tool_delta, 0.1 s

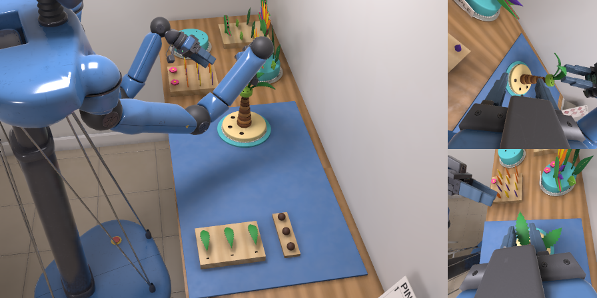R 69 1106 1633, -26 75 61, 95 7 31, 30. L -58 1148 1730, 79 60 -12, 40 -65 -64, 60. Base. Camera 2193, 0 68 73, 100 0 0

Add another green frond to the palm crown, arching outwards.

R500500501500499500496 L500500500 B500500500
